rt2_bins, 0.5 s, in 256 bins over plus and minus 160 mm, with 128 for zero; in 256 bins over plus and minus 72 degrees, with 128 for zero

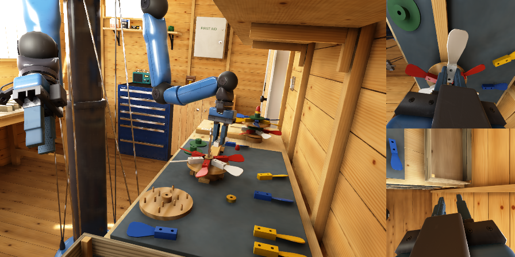R 506 -371 255, 64 -23 -73, 52 -57 64, 30. L 460 245 128, 3 -10 -99, 96 29 0, 19. Base. Camera 1003 -512 432, -64 72 -27, 73 68 8

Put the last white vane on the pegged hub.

0 128 128 128 128 128 128 174 128 98 122 128 128 148 255 128 128 128
